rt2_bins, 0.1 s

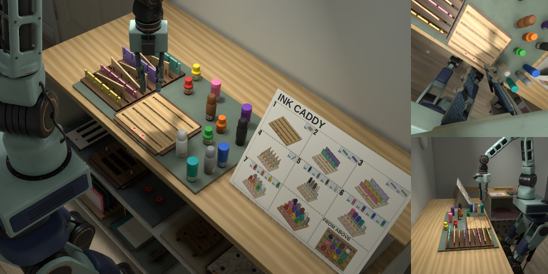R 389 24 1016, -1 -1 -100, 76 -65 0, 28. Base. Camera -274 -828 1910, 51 48 -71, 72 -69 5

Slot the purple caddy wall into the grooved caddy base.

0 138 143 123 128 128 140 228 128 128 128
